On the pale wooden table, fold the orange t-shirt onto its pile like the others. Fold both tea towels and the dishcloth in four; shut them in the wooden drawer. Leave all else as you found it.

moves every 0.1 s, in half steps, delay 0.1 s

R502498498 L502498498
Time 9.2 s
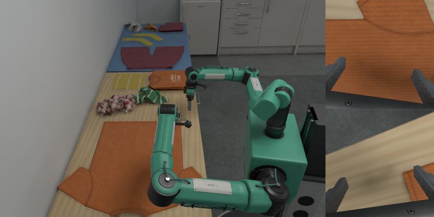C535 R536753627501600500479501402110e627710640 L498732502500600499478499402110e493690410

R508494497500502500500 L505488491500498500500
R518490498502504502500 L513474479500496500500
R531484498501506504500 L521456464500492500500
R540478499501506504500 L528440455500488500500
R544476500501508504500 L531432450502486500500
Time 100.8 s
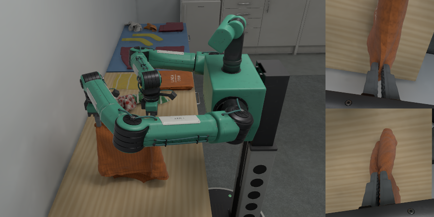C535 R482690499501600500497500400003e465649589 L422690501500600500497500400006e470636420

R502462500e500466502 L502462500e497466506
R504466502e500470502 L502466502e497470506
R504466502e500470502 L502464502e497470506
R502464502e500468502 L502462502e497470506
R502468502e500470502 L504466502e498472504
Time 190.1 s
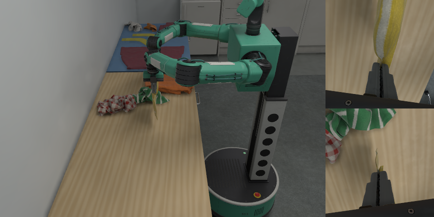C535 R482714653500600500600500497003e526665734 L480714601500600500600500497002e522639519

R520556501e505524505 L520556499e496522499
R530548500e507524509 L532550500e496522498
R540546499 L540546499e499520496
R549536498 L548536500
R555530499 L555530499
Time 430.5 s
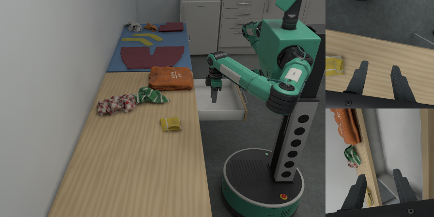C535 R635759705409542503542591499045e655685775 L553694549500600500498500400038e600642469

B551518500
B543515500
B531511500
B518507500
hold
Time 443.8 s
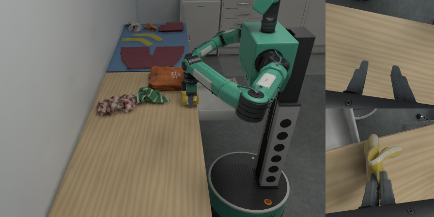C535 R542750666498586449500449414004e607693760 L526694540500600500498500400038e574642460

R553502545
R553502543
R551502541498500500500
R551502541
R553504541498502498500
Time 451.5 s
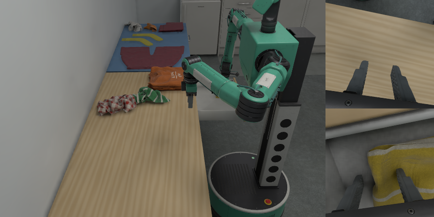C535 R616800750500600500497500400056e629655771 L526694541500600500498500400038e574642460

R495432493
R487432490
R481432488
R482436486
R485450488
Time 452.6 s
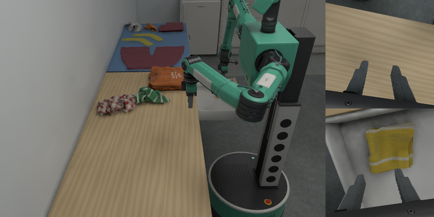C535 R611774747500600500498500400050e627631769 L526694540500600500498500400038e574642460

hold
R489482489
R475466477
R458452462
R447444455500500498497
R440440450
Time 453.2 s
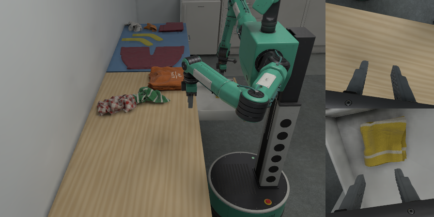C535 R605768743499600500497500400050e626626768 L526694540500600500498500400038e574642460

R438442450
R436446447
R434450447
R432454447
R432458447498500500497e495528509
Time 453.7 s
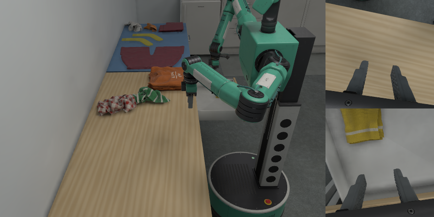C535 R587754730500600501497501400047e624622766 L526694540500600500498500400038e574642460

R431458445
R431460445
R433464445
R432466447
R436470451e511696506
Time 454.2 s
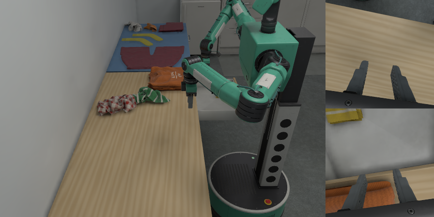C535 R568743715501600500498500400044e624638770 L526694540500600500498500400038e574642460

R437472454500502502497
R434474449
R428478446500500500500
R423482444
R420488445e398582444
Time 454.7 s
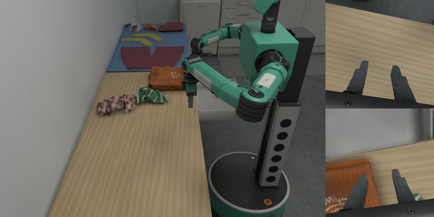C535 R549736702500600500497500400041e617687765 L526694540500600500498500400038e574642460

R420494449e397532456
R417496453e400510461
R417498455e404504459
R415498455e409506456
R415498457e413496456
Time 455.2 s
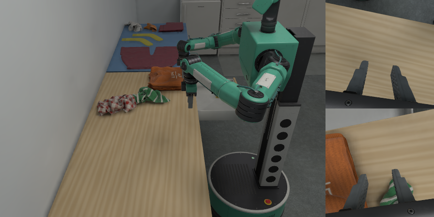C535 R526735688501600500497501400041e591698753 L526694540500600500498500400038e574642460

R413498458e420498451
R425498468e435502453
R444498479
R469498490
hold
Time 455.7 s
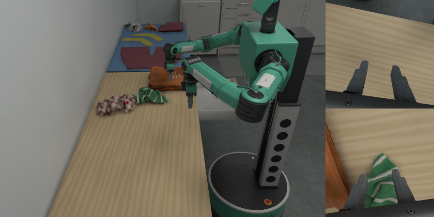C535 R505735679501600501497501400041e572698741 L526695540500600500498500400038e574642460

hold
hold
hold
hold
hold
R502498502
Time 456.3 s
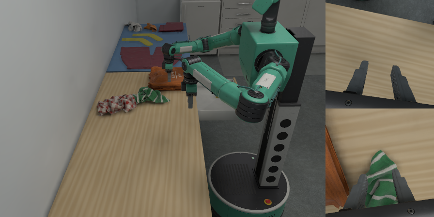C535 R504735679500600501497501400041e571698740 L526694540500600500498500400038e574642460

hold
hold
R502500500498498500500
R500506500498492500500
R498512500500484500500
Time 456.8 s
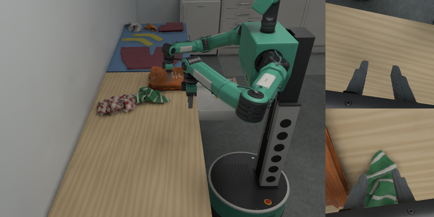C535 R504735679500600500498500400041e571698741 L526694540500600500498500400038e574642460

R496518499500476500500
R494522501500468500500
R494524501500466500500
R496524501500466502500
R496524501500466502500
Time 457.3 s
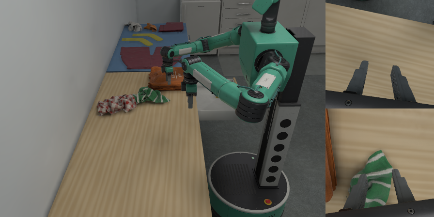C535 R502741679501600500524500403041e571698740 L526694540500600500498500400038e574642460

R496524501500466500500
R496522501500464500500
R496522501500466502500
R496522501500466502500
R498522500500466500497
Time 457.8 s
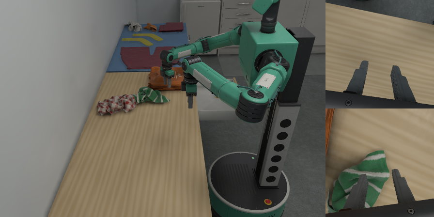C535 R500748679500600500554500416041e571699740 L526694540500600500498500400038e574642460

R496520499500466500500
R498522500500466500500
R498522500498464500500
R500524500498466500500
R500532502500466502500
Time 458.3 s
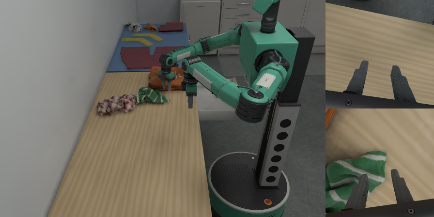C535 R499754679501600499578499438038e570699739 L526694540500600500498500400038e574642460

R498538502500466502500
R498538500500466500500
R498538500500466500500
R500538500500466502500
R502534500500468502500
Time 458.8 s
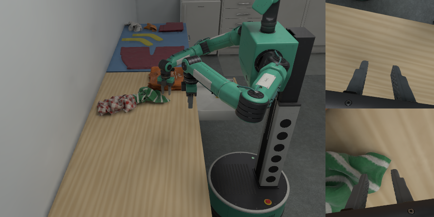C535 R498764679501600499594499466038e570701738 L526694540500600500498500400038e574642460

R502526500500474502500
R500516500500482500500
R502508500500490500500
hold
R502498500
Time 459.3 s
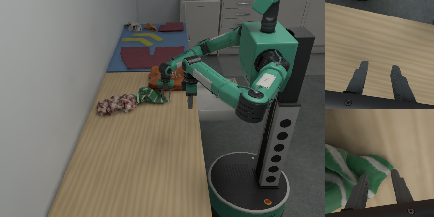C535 R498770679501600499599499484038e570702737 L526694540500600500498500400038e574642460

hold
R500500500
R498516502
R496528503
R498522504
R500506500502500502500
Re494494499
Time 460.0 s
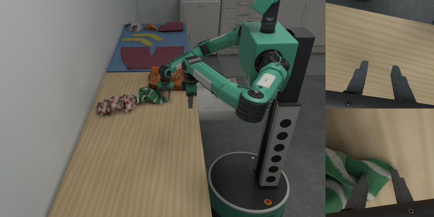C535 R497774680501600499599499483038e570704736 L526694540500600500498500400038e574642460

R502498500
hold
hold
R502504500
R502512500
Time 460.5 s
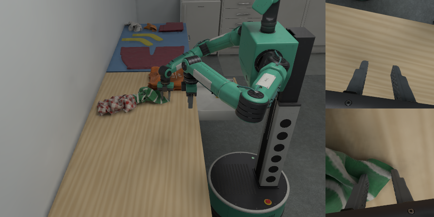C535 R497775680500600500599500483038e570703736 L526694540500600500498500400038e574642460

R502518500
R500518500
R502516500
R502514500
R502510500
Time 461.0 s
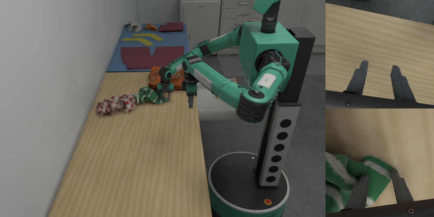C535 R497777680500600500599500483038e570704735 L527694540500600500498500400038e574642460

R502508500
R502506500
hold
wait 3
R502504500498500500500
hold
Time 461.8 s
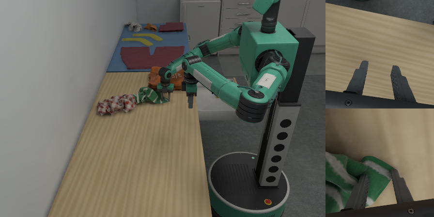C535 R497777679500600500599500483038e569704735 L526694540500600500498500400038e574642460

hold
hold
R502506500
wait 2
R502506500500500500494
hold
R504504501
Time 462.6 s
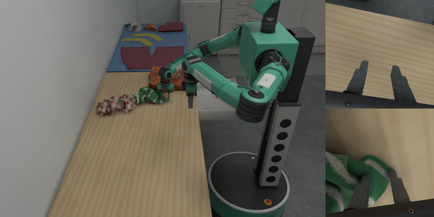C535 R497777679500600500599500483032e569704735 L526694540500600500498500400038e574642460

hold
R504506501500500500495
hold
hold
hold
R502504500498500500494
